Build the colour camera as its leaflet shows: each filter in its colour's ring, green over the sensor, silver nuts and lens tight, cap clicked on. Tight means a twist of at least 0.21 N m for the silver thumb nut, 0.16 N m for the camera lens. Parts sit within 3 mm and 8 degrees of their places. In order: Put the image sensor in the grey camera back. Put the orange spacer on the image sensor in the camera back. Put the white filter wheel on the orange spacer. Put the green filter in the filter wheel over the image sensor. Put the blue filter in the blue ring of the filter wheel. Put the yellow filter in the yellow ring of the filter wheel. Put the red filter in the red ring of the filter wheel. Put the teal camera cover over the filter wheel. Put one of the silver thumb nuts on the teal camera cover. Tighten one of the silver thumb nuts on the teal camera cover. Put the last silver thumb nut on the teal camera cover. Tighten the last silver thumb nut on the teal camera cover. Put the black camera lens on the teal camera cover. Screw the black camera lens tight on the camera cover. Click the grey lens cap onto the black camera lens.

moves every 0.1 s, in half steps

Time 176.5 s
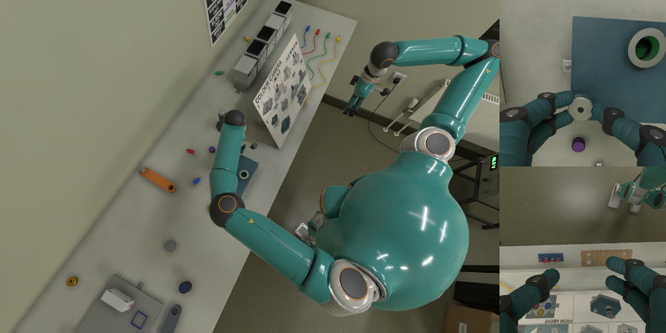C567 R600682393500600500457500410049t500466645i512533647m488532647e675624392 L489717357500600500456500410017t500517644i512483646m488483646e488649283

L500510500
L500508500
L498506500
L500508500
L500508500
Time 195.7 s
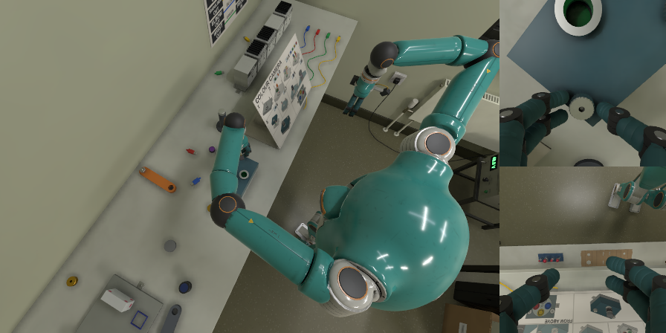C567 R600682393500600500457500410049t500466645i512533647m488532647e675624392 L489720357500600500406500465029t500524645i512477647m488477647e488652283

L500500498500384500500t500496500i500504500m500505500
L502502500500384500500t500495500i500505500
L502502500500392500500t500495500i500505500m500506500
L502502500500432500500t500495500i500505500m500506500
L500502500500476500500t500498499i500501499m500502499
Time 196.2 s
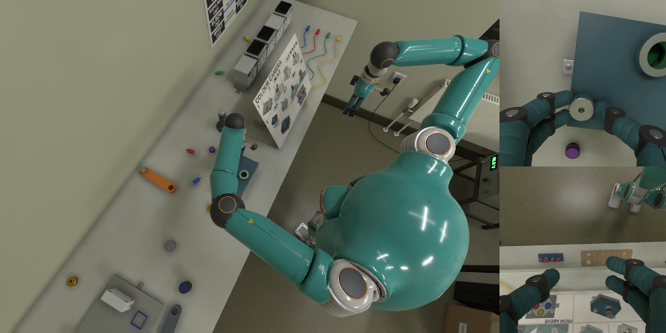C567 R600682393500600500457500410049t500466645i512533647m488532647e675624392 L489720357500600500465500406021t500520646i512482647m488481647e488652283

Lt500494498i500503499m500504498
Lt500492497i500505498m500506497
L500500500500508500500
L500500500500550500500t500492497
L498500500500594500500
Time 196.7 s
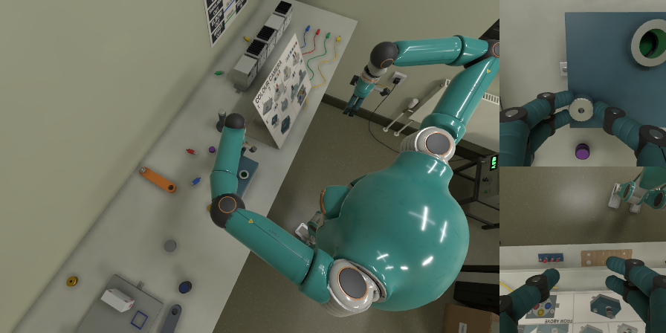C567 R600682393500600500457500410049t500466645i512533647m488532647e675624392 L489721357500600500442500419019t500519645i512482646m488482646e488652283

L498500502500612500500
L500500502500616500500i500506498m500507498
L500500502500618500500t500491497
L500500502500618500500t500490497i500507498m500508498
L500500504500618500500t500489496
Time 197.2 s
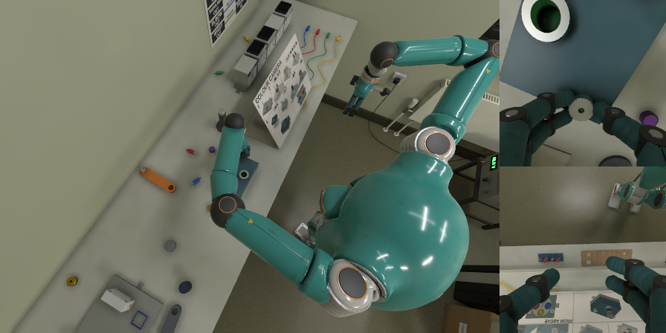C567 R600682393500600500457500410049t500466645i512533647m488532647e675624392 L489721357500600500401500516019t500519645i512483646m488482646e488652283

L502500504500618500500
L502500502500616500500i500508498
L502500502500616498500
L504500502500618498500
L504500502500618500500
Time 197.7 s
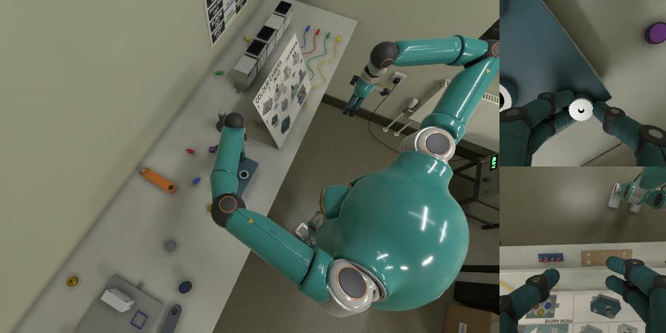C567 R600682393500600500457500410049t500466645i512533647m488532647e675624392 L489721358500600500471500596019t500519645i512483646m488482647e488653284

L504500502500618500500
L504500500500616500500
L504500500500616500500
L504500500500618500500
L504500498500618498500
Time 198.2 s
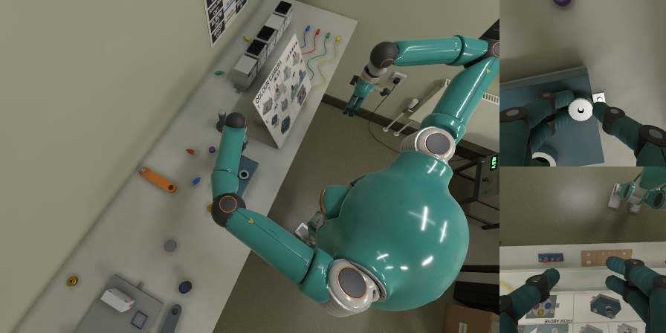C567 R600682393500600500457500410049t500466645i512533647m488532647e675624392 L489721358500600500573500568019t500518645i512483647m488482647e488653284

L504500498500618498500
L502500498500618500500
L502500496500616500500
L502500496500616498500
L500500498500616498500
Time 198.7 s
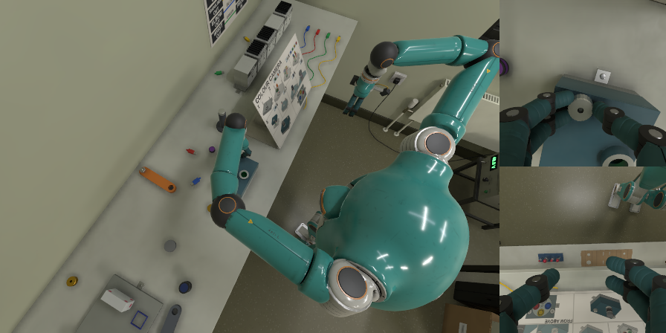C567 R600682393500600500457500410049t500466645i512533647m488532647e675624392 L490721357500600500593500464019t500518645i512483647m488482647e488653283

L500500498500618500500
L500500498500618500500t500493498i500506498m500507498
L498500498500616500500t500497499i500502499m500502499
L498500498500608498500t500501500i500499500m500499500
L500500498500568500500t500502500i500498500m500498500
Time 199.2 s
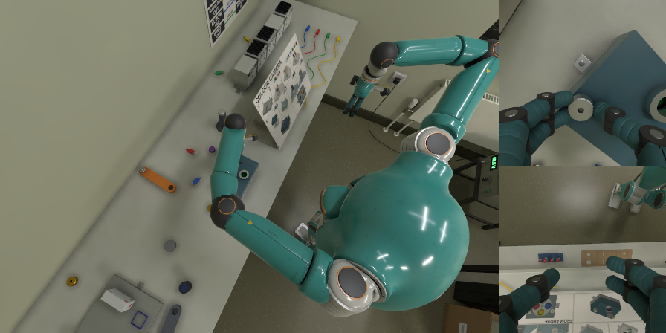C567 R600682393500600500457500410049t500466645i512533647m488532647e675624392 L489721357500600500516500401021t500520645i512481647m488481647e488653283

L500500500500524500500t500503500i500497500m500497500
Lt500503500i500497500m500496500
Li500497500
L500500500500492500500m500497500
L500498500500450500500
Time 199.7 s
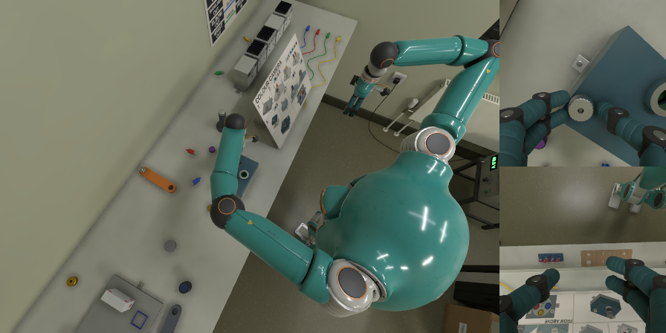C567 R600682393500600500457500410049t500466645i512533647m488532647e675624392 L489721357500600500519500402029t500523646i512478647m488476647e488653283

L500496500498408500500
L500496502498390500500m500501500
L502500502500386502500t500501500m500501500
L502500502500386502500
L500500502500386500500
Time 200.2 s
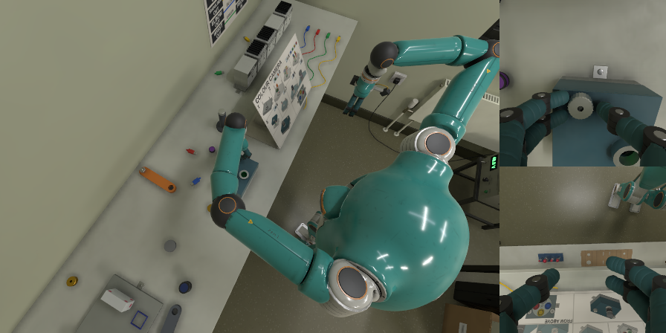C567 R600682393500600500457500410049t500466645i512533647m488532647e675624392 L490720357500600500595500468029t500524646i512477647m488477647e488653283

L500500502500386500500
L500500502500386500500e500492500
L500500502500386502500
L498500500500388502500
L500500500500388500500
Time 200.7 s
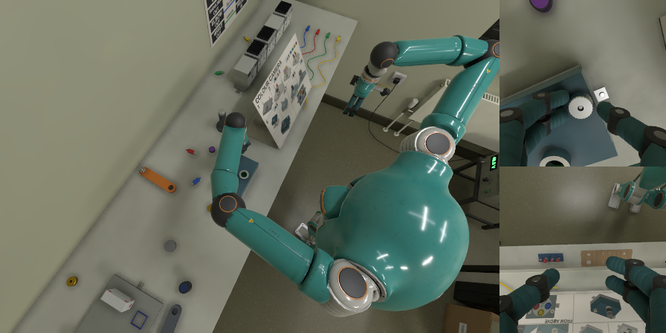C567 R600682393500600500457500410049t500466645i512533647m488532647e675624392 L489720357500600500573500568029t500524646i512477647m488477647e488652284

L498500500500386500500
L498500502500386500500
L500500502500386500500
L500500500500386500500
L498500498500386502500
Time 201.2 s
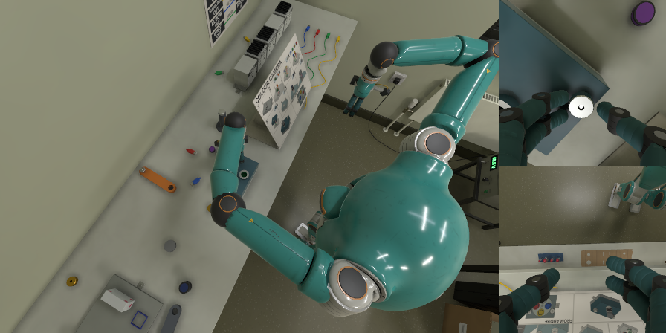C567 R600682393500600500457500410049t500466645i512533647m488532647e675624392 L489720358500600500473500596029t500524646i512477647m488477647e488652284

L498500498500386502500
L498500500500386500500
L498500500500386500500
L500500498500386500500
L500500498500386500500
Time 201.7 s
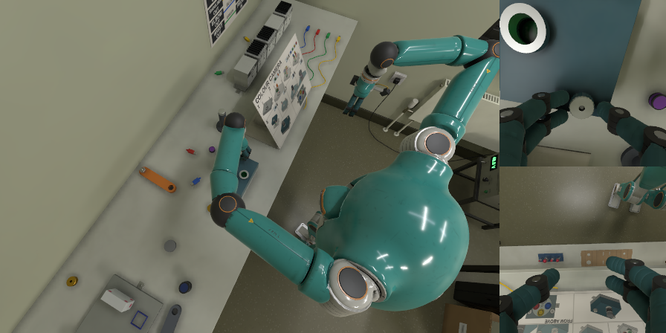C567 R600682393500600500457500410049t500466645i512533647m488532647e675624392 L489720357500600500402500520029t500524646i512477647m488477647e488652284

L500500498500386500500
L500500498500386500500
L500500498500386500500t500496500i500505500m500505500
L502502498500388500500t500495500
L502504498500394500500t500495500i500505500m500506500
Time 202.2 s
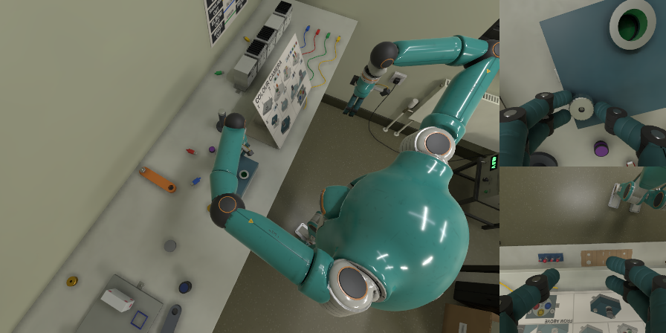C567 R600682393500600500457500410049t500466645i512533647m488532647e675624392 L489720357500600500436500423022t500520646i512481647m488480647e488652283

L500504500500434500500t500495500i500505500m500506500
L500502500500478500500t500494498i500504498m500505498
Lt500483492i500513495m500513494
Lt500473486i500520491m500521490
L500500500500506500500
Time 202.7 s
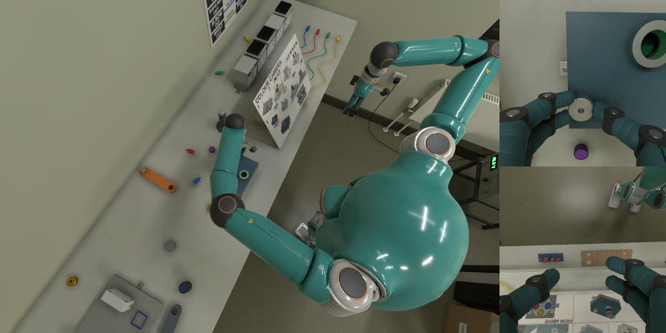C567 R600682393500600500457500410049t500466645i512533647m488532647e675624392 L489721357500600500451500413017t500518645i512484646m488482646e488652283

L500498500500542500500t500473485i500521490m500522490
L500498502500582500500t500472485i500522490m500523490
L500498502500600500500
L500498502500602500500
L500498502500602500500
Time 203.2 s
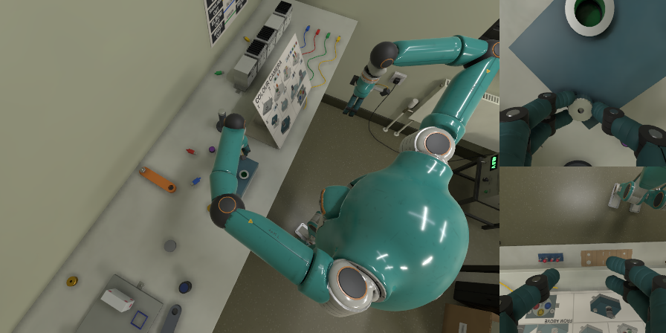C567 R600682393500600500457500410049t500466645i512533647m488532647e675624392 L489721357500600500403500474017t500517645i512484646m488483646e488652283

L500498502500604500500
L502498502500604500500
L502498502500602500500
L502498502500602500500
L502498502500602500500
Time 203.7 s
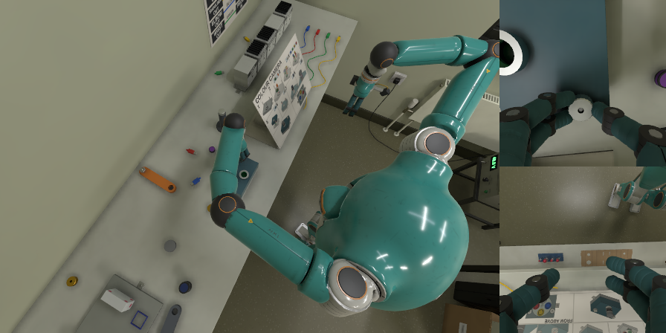C567 R600682393500600500457500410049t500466645i512533647m488532647e675624392 L489721357500600500425500566017t500517645i512484646m488483646e488653284

L504498502500602500500
L504498502500602500500
L504498502500602500500
L504498500500604500500
L504498500500604500500
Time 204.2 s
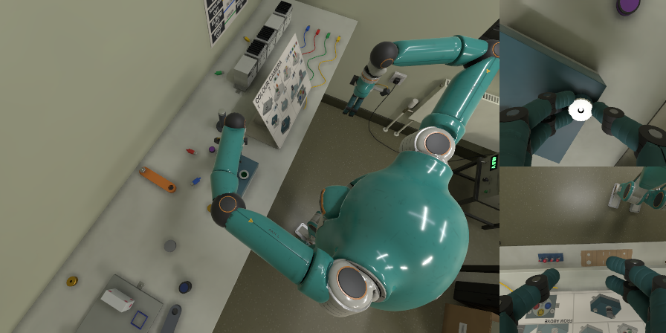C567 R600682393500600500457500410049t500466645i512533647m488532647e675624392 L489721358500600500513500599017t500517645i512484646m488483646e488653284

L504498500500598500500
L504498500500578500500
L504498500500558498500
L502498500500550498500
L502498498500548500500
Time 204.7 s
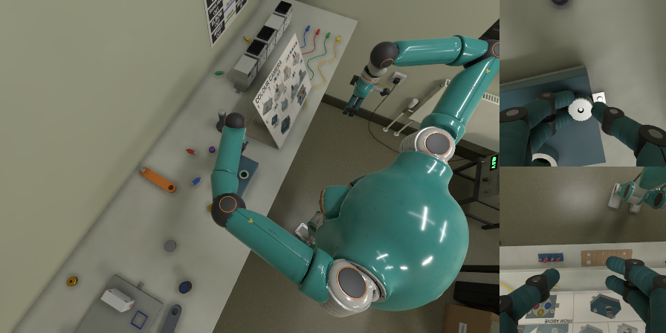C567 R600682393500600500457500410049t500466645i512533647m488532647e675624392 L489721358500600500570500571017t500517644i512483646m488483646e488653284

L502498498500548500500
L502498500500546500500
L502498500500534500500
L502498500500524500500
L500498500500518500500i500525489
